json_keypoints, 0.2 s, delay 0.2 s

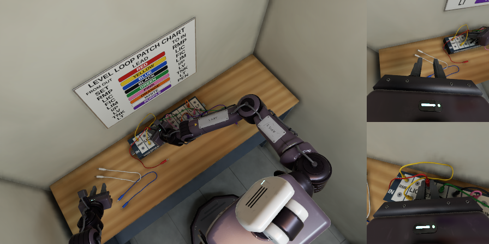R 650 70 83, 72 29 -62, 38 -93 0, 10. L 498 386 235, 67 -24 -70, -34 -94 0, 29. Base. Camera 140 148 1319, 34 -17 -93, -57 -82 -5
{"right": {"points": [562.9, 34.2, 157.7, 644.1, 83.3, 82.7, 655.3, 55.9, 82.7]}, "left": {"points": [417.8, 414.7, 320.0, 489.7, 363.0, 235.5, 506.1, 408.7, 235.4]}, "base": [0.0, 0.0, 0.000]}

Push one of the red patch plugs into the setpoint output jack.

{"right": {"points": [564.1, 33.7, 148.2, 647.2, 78.5, 73.5, 654.8, 60.0, 73.5]}, "left": {"points": [416.8, 413.7, 320.8, 488.8, 362.0, 236.4, 505.2, 407.8, 236.3]}}
